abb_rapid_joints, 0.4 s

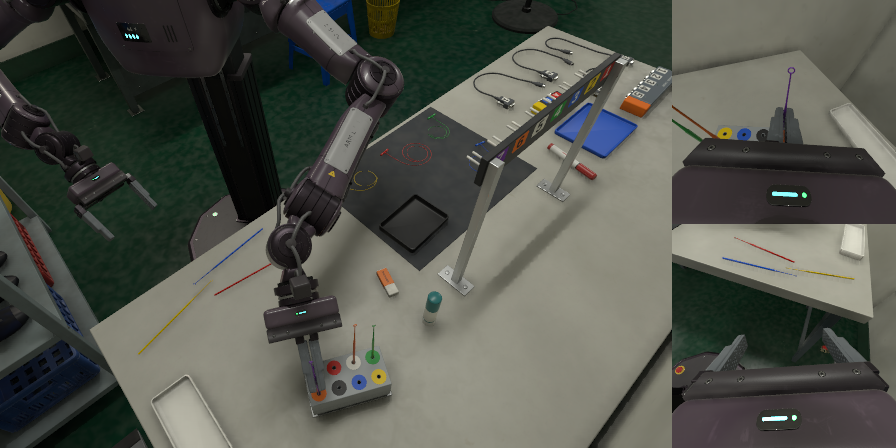R joints 17 63 -53 125 -25 -14 -145, 398 -55 53, 38 70 -61, 92 -34 19, 110. L joints 40 55 -48 82 -11 -43 -99, 712 428 122, 81 32 -49, 36 -93 0, 2. Torso joints 717. Camera 900 518 772, -60 -13 -79, -15 99 -5
T_ROB_R: MoveAbsJ [16.5,62.7,-52.7,125.1,-25.3,-14.1,-144.5], vmax, fine, tool0;
T_ROB_R: g_MoveTo 110.0;
T_ROB_L: MoveAbsJ [40.3,54.9,-48.5,82.1,-11.2,-43.3,-98.6], vmax, fine, tool0;
T_ROB_L: g_MoveTo 2.4;
Set_torso [716.6];

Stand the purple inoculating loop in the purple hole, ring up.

T_ROB_L: MoveAbsJ [41.7,56.2,-45.3,84.8,-17.1,-45.3,-96.5], vmax, fine, tool0;
T_ROB_L: g_MoveTo 0.4;
